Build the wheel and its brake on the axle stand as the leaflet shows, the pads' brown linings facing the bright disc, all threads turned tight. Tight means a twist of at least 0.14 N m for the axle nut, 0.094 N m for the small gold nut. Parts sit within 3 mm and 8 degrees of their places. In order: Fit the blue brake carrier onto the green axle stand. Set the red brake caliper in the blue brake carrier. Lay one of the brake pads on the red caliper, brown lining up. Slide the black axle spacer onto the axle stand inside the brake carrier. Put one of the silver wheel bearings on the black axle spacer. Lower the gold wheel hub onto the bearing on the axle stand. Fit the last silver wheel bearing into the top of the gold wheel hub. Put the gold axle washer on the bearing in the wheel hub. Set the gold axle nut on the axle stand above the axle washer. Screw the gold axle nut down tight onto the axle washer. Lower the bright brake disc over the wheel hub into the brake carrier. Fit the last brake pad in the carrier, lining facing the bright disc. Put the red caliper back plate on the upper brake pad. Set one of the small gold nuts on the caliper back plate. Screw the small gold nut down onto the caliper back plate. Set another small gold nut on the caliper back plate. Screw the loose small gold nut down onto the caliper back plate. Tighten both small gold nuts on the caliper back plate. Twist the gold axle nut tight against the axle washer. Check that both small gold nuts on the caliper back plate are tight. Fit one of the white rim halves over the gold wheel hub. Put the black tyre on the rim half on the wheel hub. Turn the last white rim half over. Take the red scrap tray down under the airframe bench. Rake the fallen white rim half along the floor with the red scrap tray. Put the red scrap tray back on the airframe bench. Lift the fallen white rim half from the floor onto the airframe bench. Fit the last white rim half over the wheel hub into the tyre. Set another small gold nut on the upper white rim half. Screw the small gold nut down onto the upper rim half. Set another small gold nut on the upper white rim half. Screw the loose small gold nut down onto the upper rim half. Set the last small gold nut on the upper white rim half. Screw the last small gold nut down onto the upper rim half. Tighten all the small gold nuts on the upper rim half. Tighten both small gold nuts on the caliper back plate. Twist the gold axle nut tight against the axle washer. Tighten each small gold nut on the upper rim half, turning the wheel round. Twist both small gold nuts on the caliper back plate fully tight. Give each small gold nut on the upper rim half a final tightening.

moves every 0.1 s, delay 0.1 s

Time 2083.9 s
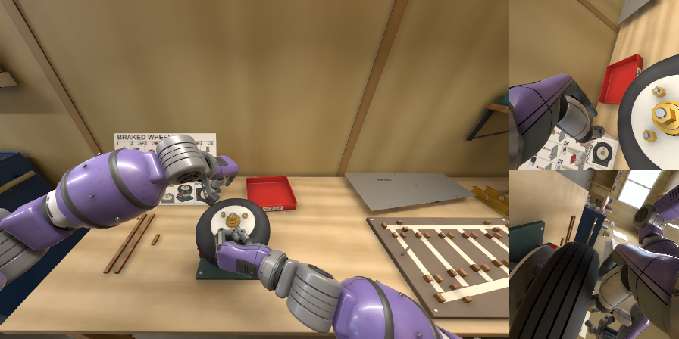C535 R487587317475524594403494475008t515530624i515564626m506543574r490540566e590590253 L478578349478592533435511425009t515470625i515436625m506456574r490460566e407553284 E500534

hold
hold
Rt500504500i501494500
hold
Ri501494500
Rt499499500i500494500
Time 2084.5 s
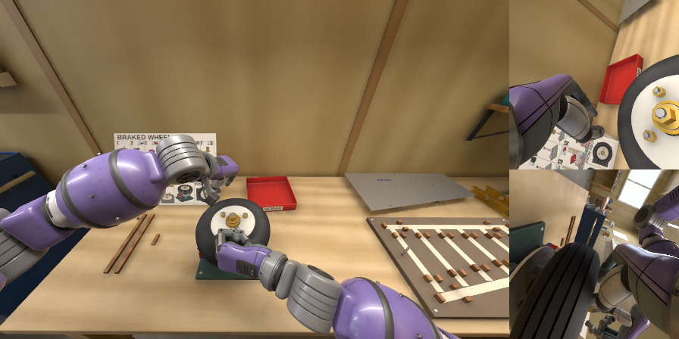C535 R487588316475524594403494475003t515533624i516560626m506543574r490540566e590590253 L478578349478592533435511425009t515470625i515436625m506456574r490460566e407553284 E500534

Rt500502500i500497499
Rt500507498i501493497m500500498r500500498
Rt501511497i502490496m500500497r500500497
Rm500500497r500500497
Ri502489496m500500497r500500497
